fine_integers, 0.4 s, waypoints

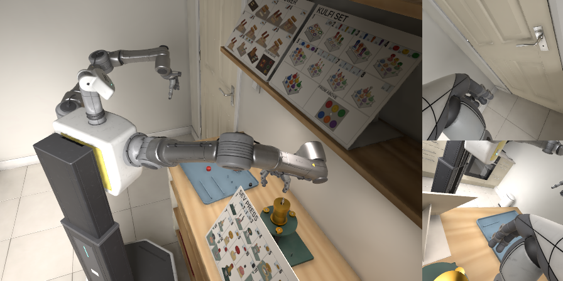R 300 -663 243, -1 -1 -100, 6 100 -1, 66, tips 12 10 134, 25 92 136, 6 93 135, -11 44 72. L 661 83 319, 0 0 -100, -94 -35 0, 104, tips 9 10 133, 25 -112 135, 6 -113 135, -11 -113 131. Base. Camera -556 -848 1083, 70 40 -59, 49 -87 1
30015,-66279,24312,-960,-31342,168,6642,1188,979,13411,2543,9205,13554,649,9277,13546,-1086,4360,7167,66056,8346,31866,-25765,17972,31,10370,877,991,13309,2491,-11246,13485,649,-11256,13531,-1138,-11323,13129,0,0,0

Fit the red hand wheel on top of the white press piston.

35380,-57492,21312,7784,-30395,50,6697,1198,936,13412,2543,9215,13554,648,9305,13548,-1085,4370,7178,66126,8289,31836,-25766,17976,33,10370,877,991,13309,2492,-11246,13485,648,-11256,13531,-1139,-11323,13129,-6,-10,-3
